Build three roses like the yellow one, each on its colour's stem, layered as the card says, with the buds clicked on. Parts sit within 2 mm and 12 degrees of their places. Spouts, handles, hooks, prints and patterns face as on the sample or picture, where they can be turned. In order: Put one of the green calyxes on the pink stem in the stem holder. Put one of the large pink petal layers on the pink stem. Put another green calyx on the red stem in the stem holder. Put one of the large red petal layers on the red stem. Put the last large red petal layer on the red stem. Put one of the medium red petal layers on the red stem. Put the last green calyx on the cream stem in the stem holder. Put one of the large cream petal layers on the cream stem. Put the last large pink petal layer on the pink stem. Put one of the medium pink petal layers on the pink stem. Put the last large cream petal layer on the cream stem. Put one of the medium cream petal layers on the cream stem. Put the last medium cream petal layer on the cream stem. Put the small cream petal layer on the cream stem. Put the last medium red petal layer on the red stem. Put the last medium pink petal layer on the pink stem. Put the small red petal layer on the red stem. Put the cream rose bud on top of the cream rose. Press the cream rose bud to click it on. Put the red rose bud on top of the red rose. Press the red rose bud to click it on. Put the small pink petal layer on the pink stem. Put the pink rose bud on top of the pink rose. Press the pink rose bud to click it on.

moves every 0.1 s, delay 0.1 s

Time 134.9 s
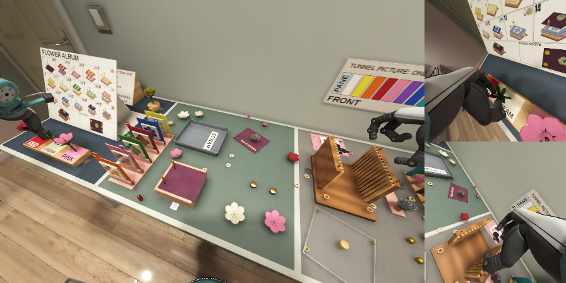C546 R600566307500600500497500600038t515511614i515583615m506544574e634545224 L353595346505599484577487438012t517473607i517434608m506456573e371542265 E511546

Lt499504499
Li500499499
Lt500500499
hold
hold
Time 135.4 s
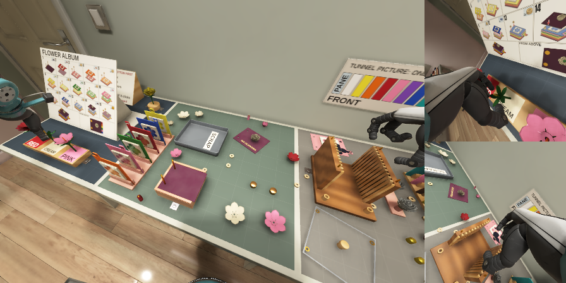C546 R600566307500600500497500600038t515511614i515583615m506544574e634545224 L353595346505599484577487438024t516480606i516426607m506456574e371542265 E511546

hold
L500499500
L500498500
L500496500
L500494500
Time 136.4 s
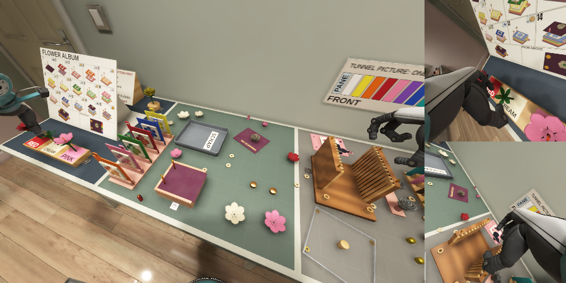C546 R600566307500600500497500600038t515511614i515583615m506544574e634545224 L353589346505599484577487438024t516480607i516426607m506456574e371541265 E511546

L500489500
hold
hold
hold
hold
Le499496500
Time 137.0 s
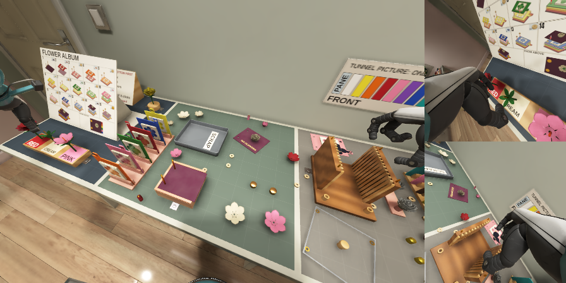C546 R600566307500600500497500600038t515511614i515583615m506544574e634545224 L353585346505599484577487438024t516480607i516426607m506456574e371541265 E511546

hold
L500499500e499494500
Le499494500
hold
Le499498501
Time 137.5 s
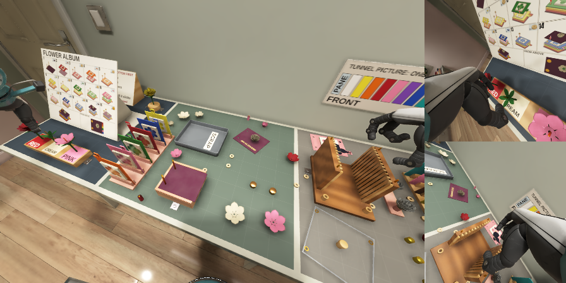C546 R600567307500600500497500600038t515511614i515583615m506544574e634545224 L354586346504599484577487438024t516480607i516426607m506456574e371539265 E511546

Le499497501
Le499496500
Re501499500 Le500492500
hold
Re501500500 Le500493500
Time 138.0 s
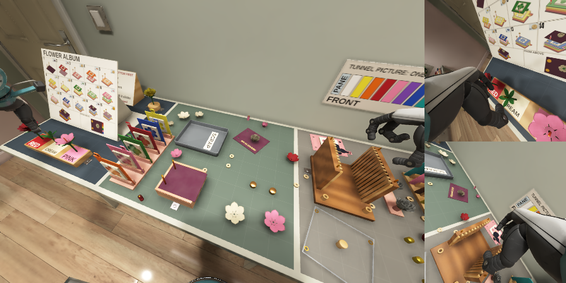C546 R600567307500600500497500600038t515511614i515583615m506544574e634545224 L354586346505599484577486438024t516480607i516426607m506456574e371537265 E511546

hold
Re500500501 Le500493500
hold
Re500500501 Le501491500
hold
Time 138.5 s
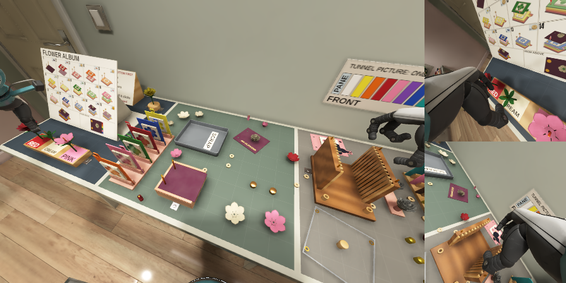C546 R600566307500600500497500600038t515511614i515583615m506544574e634545224 L354585346505599484577487438024t516480607i516426607m506456574e371534265 E511546

hold
hold
hold
L505498499500503500500t500501500i500498500
L511495498500507500500t499506502i499494502
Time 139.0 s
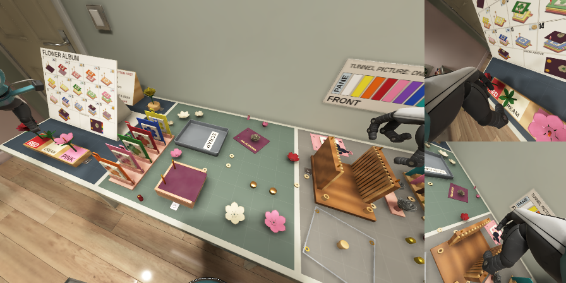C546 R600566307500600500497500600038t515511614i515583615m506544574e634544224 L354585346504599484577486437024t516480607i516426607m506456574e372532265 E511546

L519491496501513500500
L524489495501517500500
L526488494501519500500
L527489494501519500500
L527491493501518499500
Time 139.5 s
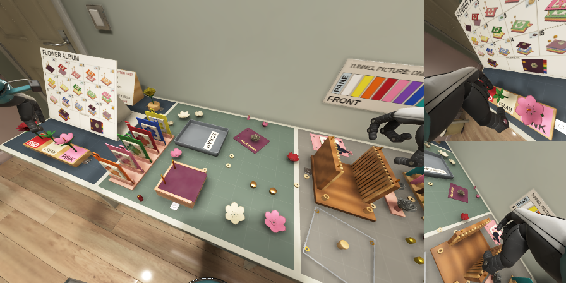C546 R600566307500600500497500600038t515511614i515583615m506544574e634544224 L365580344500599485557488419033t515486608i516420609m506456574e369537259 E511546

L527492493501518499500
L527493493501519499500e497506492
Re500502501 L527493494501519499500e498502492
L527493493501519499500
L526494493501519499500
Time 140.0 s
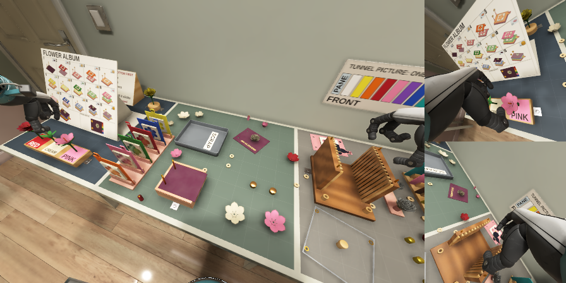C546 R600566307500600500497500600038t515511614i515583615m506544574e634545224 L379576340496599488526490404033t515486608i516420609m506456574e368542254 E511546

L526493493501519499500
L526493493501518499500
L527494493501518499500
L527494492501519499500
L526494492500519499500
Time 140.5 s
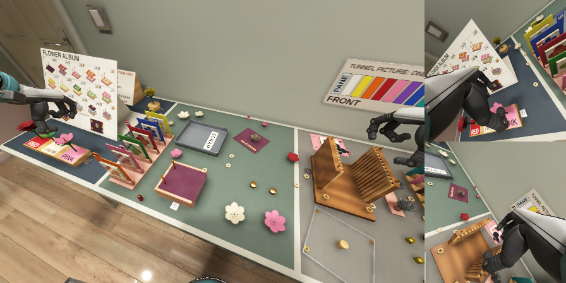C546 R600566307500600500497500600038t515511614i515583615m506544574e634545224 L393573336493600493492492401033t515486608i516420609m506456574e367543252 E511546

L526494492500519499500
L526494493501519498500
L526494492501518498500
L525494492500518498500
L526494492500519499500
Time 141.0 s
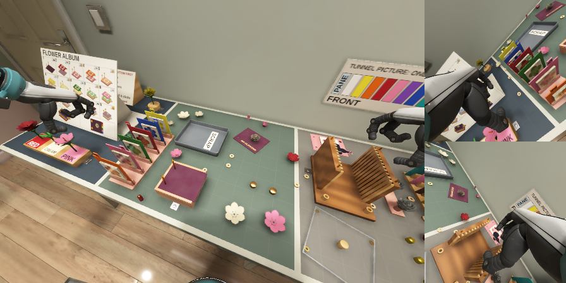C546 R600566307500600500497500600038t515511614i515583615m506544574e634545224 L407569332493600496458494409033t515486608i516420609m506456574e368542252 E511546

L526494492500519499500
L526494492500519498500
L525495491500519498500
L525496491500518498500
L525497491500518498500
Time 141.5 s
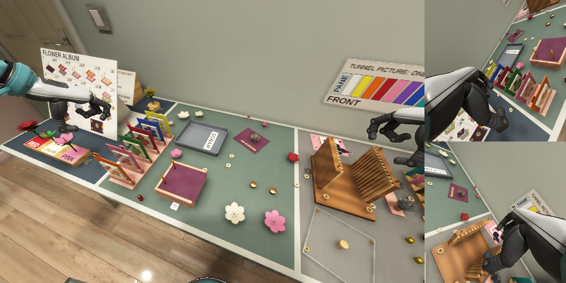C546 R600566307500600500497500600038t515511614i515583615m506544574e634545224 L421566328495600499429495429033t515486608i516420609m506456574e368539255 E511546

L525497492500519499500
L525498492500519499500
L526499491500519498500
L526500491500518498500
L525501491500518498500
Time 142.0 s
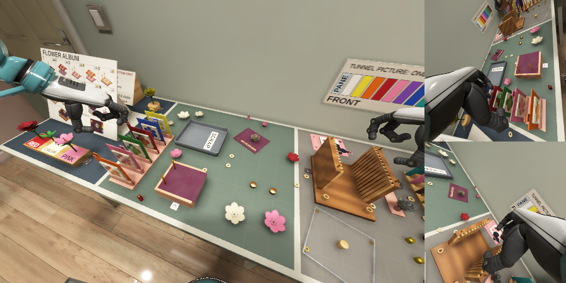C546 R600566307500600500497500600038t515511614i515583615m506544574e634545224 L434565323497600500410497458033t515486608i516420609m506456574e370534261 E511546

L525501491499519498500
L525500490499519499500
L527500490500519499500
L530502488500518499500
L537506486499515499500e513486520
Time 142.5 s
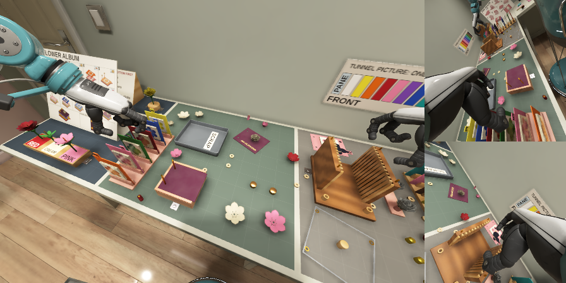C546 R600566307500600500497500600038t515511614i515583615m506544574e634545224 L449566318499600501400499491033t515486608i516420609m506456574e374529269 E511546

L544509483499512499500e516485523
L547514481500507499500e518486523
L547518480e518487522
L547520480e524486525
L547521479
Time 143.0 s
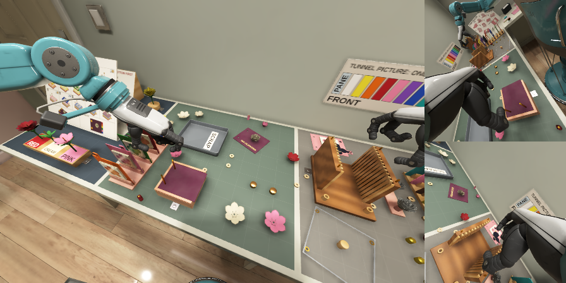C546 R600566307500600500497500600038t515511614i515583615m506544574e634545224 L472572308500600500400500506033t515486608i516420609m506456574e383521281 E511546

L547522479
L546522479
L545524479e545484528
L544526479e552483526
L543528479e555490525
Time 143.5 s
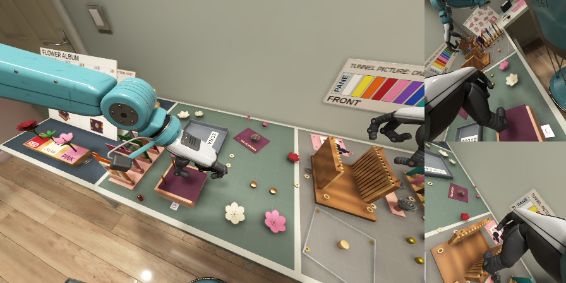C546 R600566307500600500497500600038t515511614i515583615m506544574e634545224 L496584297500600500400500506033t515486608i516420609m506456574e402513296 E511546

L542528479e555499523
L536525482e547512520
L529522486e534521516
L520518491e521521512
L512514494
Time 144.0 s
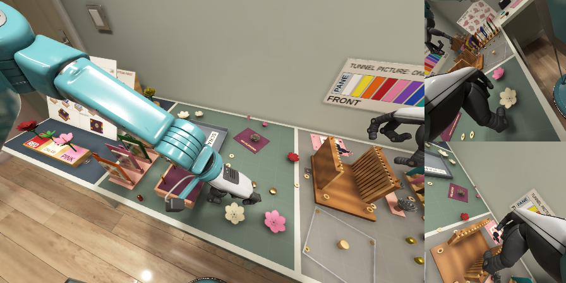C546 R600566307500600500497500600038t515511614i515583615m506544574e634545224 L515598287500600500400500506033t515486608i516420609m506456574e428515307 E511546

L506507498
L502502499
hold
hold
hold
hold
